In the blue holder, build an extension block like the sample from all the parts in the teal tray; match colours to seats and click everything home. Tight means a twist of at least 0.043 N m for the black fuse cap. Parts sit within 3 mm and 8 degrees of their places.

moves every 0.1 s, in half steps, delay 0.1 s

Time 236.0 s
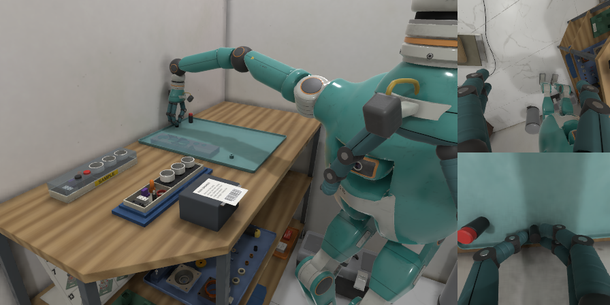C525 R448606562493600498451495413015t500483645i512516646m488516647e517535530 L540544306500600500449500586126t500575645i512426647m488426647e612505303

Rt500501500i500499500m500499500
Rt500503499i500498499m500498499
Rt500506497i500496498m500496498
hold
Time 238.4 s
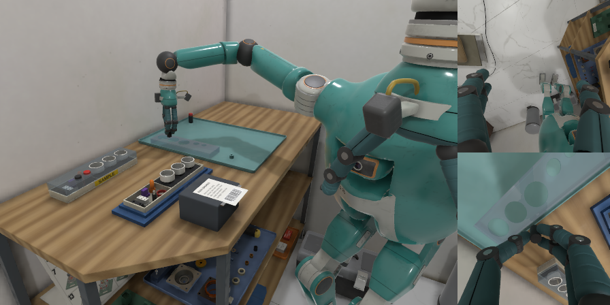C525 R450593498498600493547495412008t500487645i512513646m488512646e521529531 L540544306500600500449500586126t500575645i512426647m488426647e612505303

R503490394498444499500
R503490394498444499500
R503492394500446500500
R503492394500446500500
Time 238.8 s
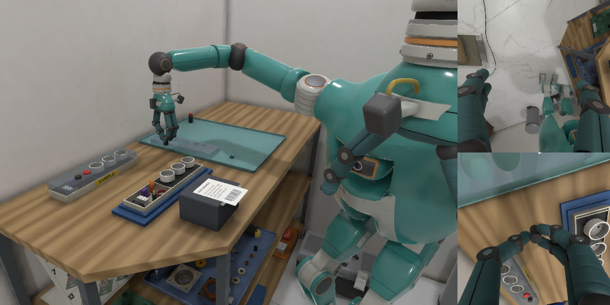C525 R451591475501600492578494438008t500487645i512513646m488512646e512532524 L540544306500600500449501586126t500575645i512426647m488426647e612505303

R503492394500444500500
R505492394500444500500e451512437
R505490394498446499500e454508432
R503490394500446500500e457510426
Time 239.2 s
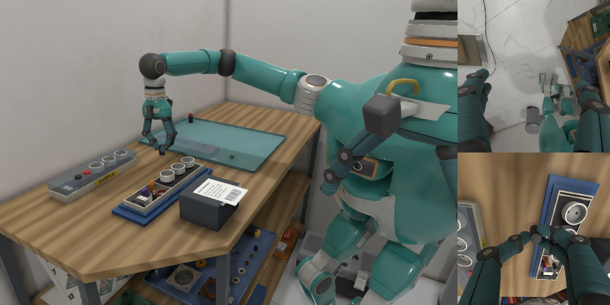C525 R452589449505600494598494480008t500487645i512513646m488512646e499536508 L540544306500600500449501586126t500575645i512426647m488426647e612506303

R503496394500446500500e459508418
R505500394500448500500e464510416
R504502401500458500500
R503504407499468502500
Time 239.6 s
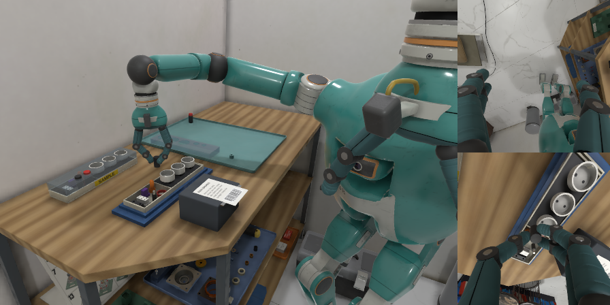C525 R453588429507600496599494515008t500487645i512513646m488512646e492538494 L540544306500600500449501586126t500575645i512426647m488426647e612505303

R502506422497480501500
R502514438498490499500
R502522461500496500500
R501524480
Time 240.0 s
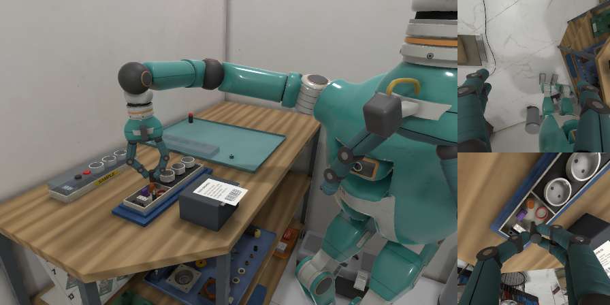C525 R453590413507600496596494528008t500487645i512513646m488512646e488540479 L540544306500600500449500586126t500575645i512426647m488426647e612506303

R500516496
R500506500
hold
hold
R503504499
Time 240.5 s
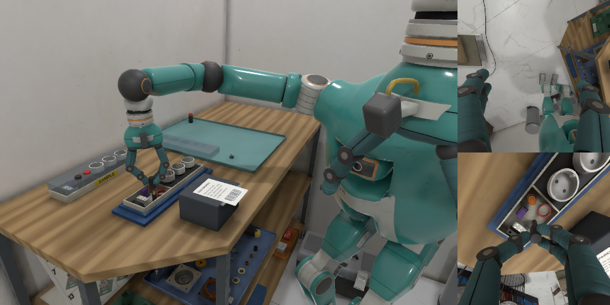C525 R453593412507600497596494528008t500487645i512513646m488512646e488542477 L540544306500600500449500586126t500575645i512426647m488426647e612506303

R503508499
R501510498
R500512500
R500514500
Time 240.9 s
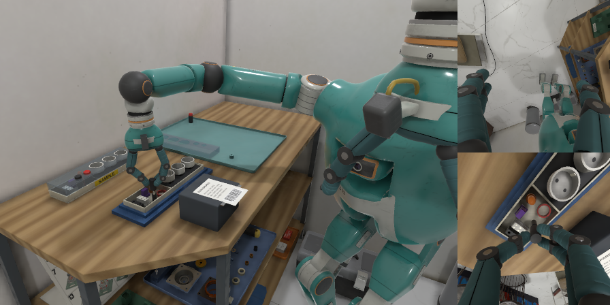C525 R454594412507600496596494528008t500487645i512513646m488512646e488543477 L540544306500600500449500586126t500575645i512426647m488426647e612506303

R500512500
R501510498
R501506498
R501506498
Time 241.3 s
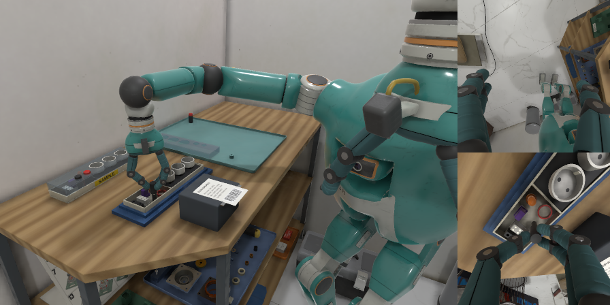C525 R454597412507600496596494528008t500487645i512513646m488512646e487544478 L540544306500600500449500586126t500575645i512426647m488426647e612506303

R501506498
hold
R500502500
hold
hold
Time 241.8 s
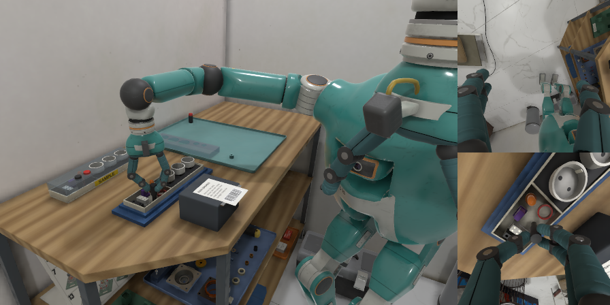C525 R454598411507600496596494528008t500487645i512513646m488512646e487544477 L540544306500600500449500586126t500575645i512426647m488426647e612506303

R500502500500542500500t500508497i500493498m500493498e500494504
R500502500500586500500t500510496i500492498m500491497
R500502500498604499500t500510496i500492497
R501502498498606499500i500492497e503488515
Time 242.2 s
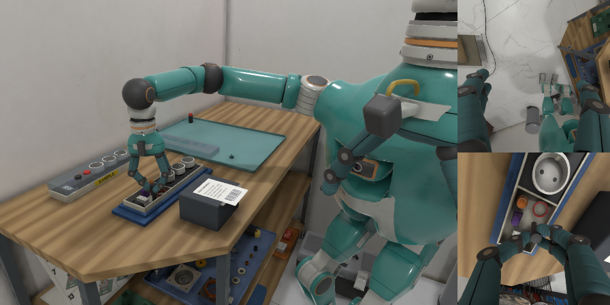C525 R454598412504600493598494479007t500488645i512512646m488511646e488543480 L540544306500600500449500586126t500575645i512426647m488426647e612506303

R501502498500606500500
R501502498500606500500
R499502497498606499500
R500502496498606499500
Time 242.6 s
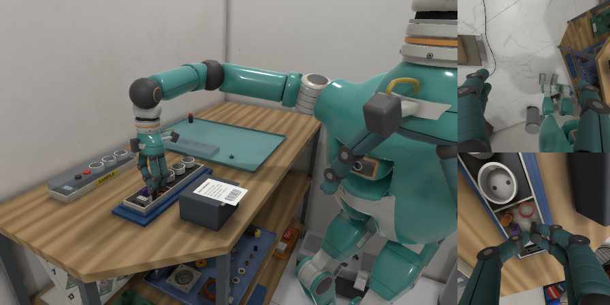C525 R454598412499600492554494416006t500488645i512512646m488511646e489542483 L541544306500600500449500586126t500575645i512426647m488426647e612505303

R500502496500606500500e501488498
R498502495500606500500
R498502495499606502500
R496502494499606502500
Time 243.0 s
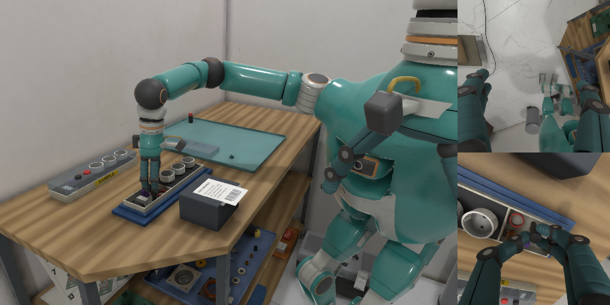C525 R455598412494600496480495402006t500487645i512511646m488510646e489540482 L541544306500600500449500586126t500575645i512426647m488426647e612505303

R496502494500608500500e497494485
R496502495500608500500t500512495i500494498m500495498
R496502495499606502500
R494502495499606502500e497496483
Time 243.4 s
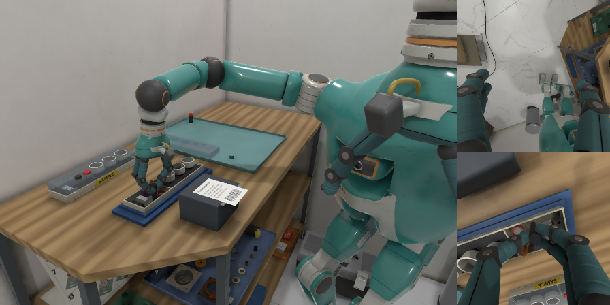C525 R455598412493600501422495437006t500486645i512511646m488509646e488539480 L541544306500600500449500586126t500575645i512426647m488426647e612505303

R493502496499606502500e497494480
R493502496499606502500e497498480
R493502496499608502500e497500480
R495502497499608502500e497498483
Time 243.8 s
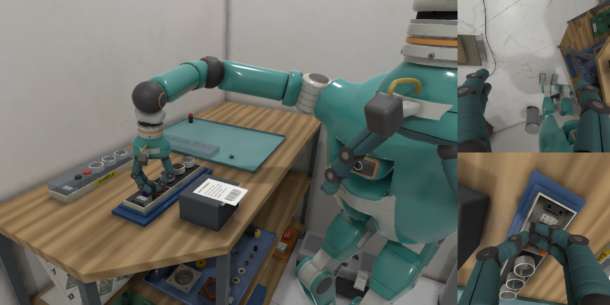C525 R455598412495600506401494510007t500486645i512510646m488509646e488538476 L541544306500600500449500586126t500575645i512426647m488426647e612505303

R494502499499606502500
R494502499500606500500
R494502499500606500500e497498487
R494502499502606501500
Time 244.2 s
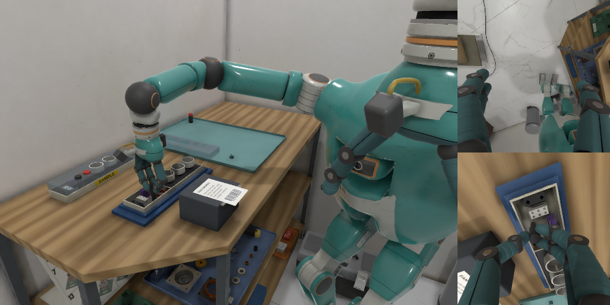C525 R455598411502600508444495583006t500487645i512511646m488510646e488538472 L541544306500600500449500586126t500575645i512426647m488426647e612505303

R493502501502608501500
R495502502500600500500
R495502502499564502500e501494503 Le502500501
R496502503
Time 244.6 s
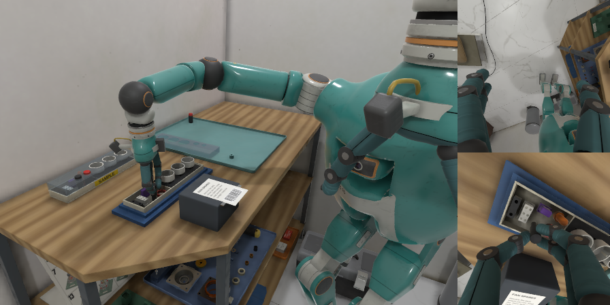C525 R454598411506600506503494600006t500488645i512512646m488511646e488539472 L541544306500600500449500586126t500575645i512426647m488426647e612505303

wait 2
Rt500508497i500495498m500495498
Rt500503499i500498499m500498499
Rt500499500i500501500m500501500
Rt500498500i500502500m500502500
Rt500497500i500503500m500503500
Ri500503500m500503500
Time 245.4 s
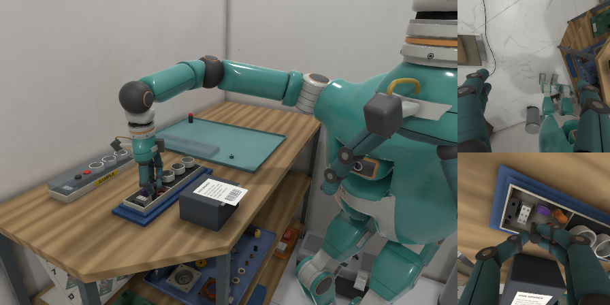C525 R454598411506600505508494600010t500485645i512513646m488512646e488538472 L541544306500600500449500586126t500575645i512426647m488426647e612505303

Rt500498500m500503500
hold
R500500500500494500500m500501500
R500500500500456500500i500501500m500501500
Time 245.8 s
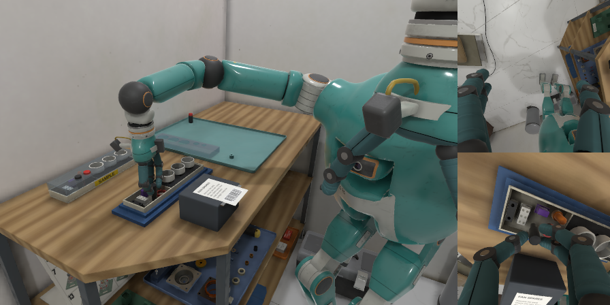C525 R454599411506600505507494600015t500483645i512516646m488515646e488538472 L540544306500600500449500586126t500575645i512426647m488426647e612505303

R501500498500416500500t500499500m500501500
R503500499500396500500
R502500501500392500500m500501500e498498504
R502498501500392500500
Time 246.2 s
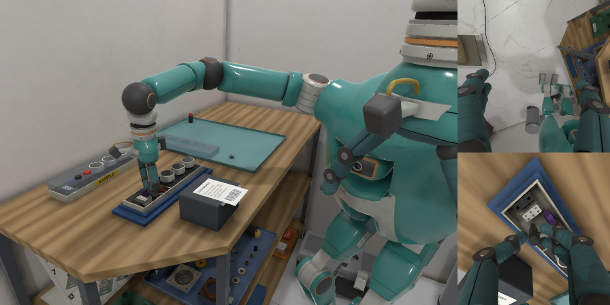C525 R454599411501600508449494586017t500482645i512516646m488516646e488539472 L540544306500600500449500586126t500575645i512426647m488426647e612505303

R500498500500392500500
R500500500500392500500
R502502501500394500500e501500516
R502500501500394500500
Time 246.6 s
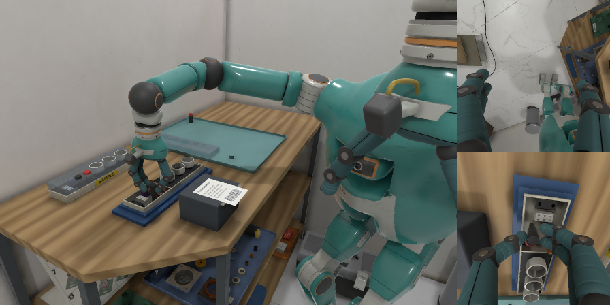C525 R454599411495600506403494523017t500482645i512516646m488517646e488539475 L540544306500600500449500586126t500575645i512426647m488426647e612505303

R499500502500392500500
R499500502500392500500e500500518
R499500502500392500500
R499500502500392500500t500501500
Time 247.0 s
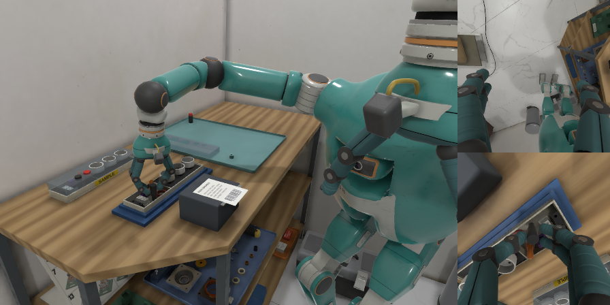C525 R454598412492600501416494446018t500481645i512516646m488517646e488539478 L540544306500600500449500586126t500575645i512426647m488426647e612505303

R499500502500392500500e501504516
R497500501500392500500
R498500499500394500500
R500500500500394500500e498502504
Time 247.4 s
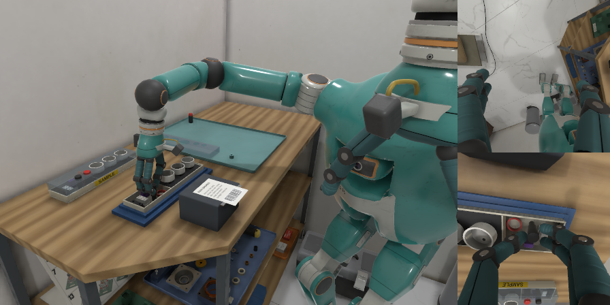C525 R454598412494600495480494402017t500482645i512516646m488517646e489540482 L540544306500600500449500586126t500575645i512426647m488426647e612505303

R500500500500392500500
R498500499500392500500
R498500499500392500500
R500500500500392500500e497504489
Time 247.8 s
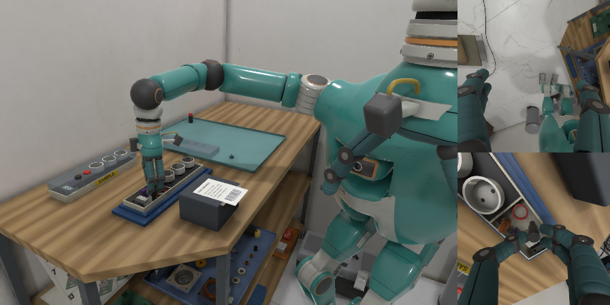C525 R454598411500600492564494423017t500482645i512516646m488517646e488542482 L540544306500600500449500586126t500575645i512426647m488426647e612505303

R500502500500392500500
R498500499499392502500
R500500500500392500500
R500500500500392500500e497504480
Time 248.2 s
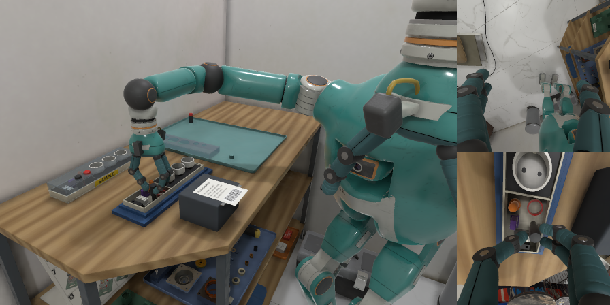C525 R454598411505600493598494483017t500482645i512516646m488517646e488543480 L540544306500600500449500586126t500575645i512426647m488426647e612506303

R499500497500392500500
R499500497499392502500
R501502498500400500500t500504500i500497500m500497500e499500484
R500500500500438500500t500505500i500496500m500496500
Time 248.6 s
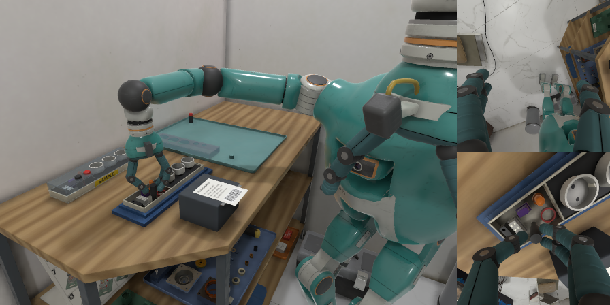C525 R454599411508600499581494558017t500482645i512516646m488517646e487545476 L540544306500600500449500586126t500575645i512426647m488426647e612505303

R500500500500476500500t500505500m500496500
Rt500504500i500496500m500496500
Rt500502499i500499500m500499500
Rt500506497i500496498m500496498
Rt500511495i500493497m500493497
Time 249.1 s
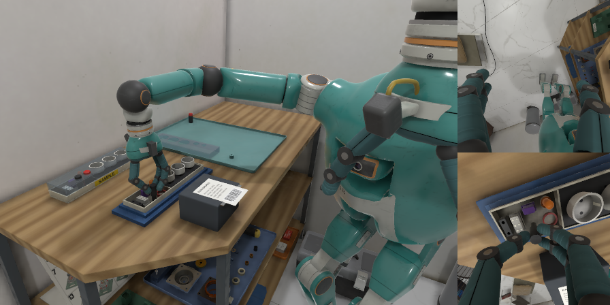C525 R454599411508600501569494572009t500487645i512513646m488513646e487544475 L540544306500600500449500586126t500575645i512426647m488426647e612505303

Rm500492497
R500500500500508500500t500511495i500493497
R502500501500546500500
R501498503500584500500
R501498503500604500500
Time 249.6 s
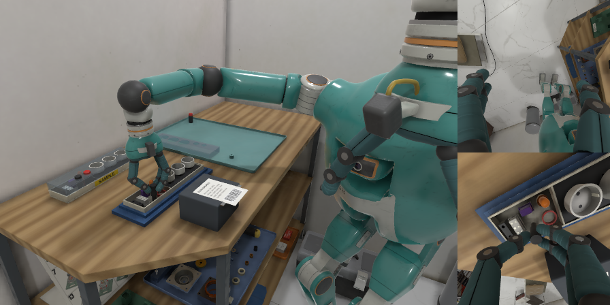C525 R454599411508600499583494555007t500488645i512512646m488512646e487544475 L540544306500600500449500586126t500575645i512426647m488426647e612505303

R499500502500608500500e504490522
R500500500500608500500
R501498498500608500500
R501498498500608500500
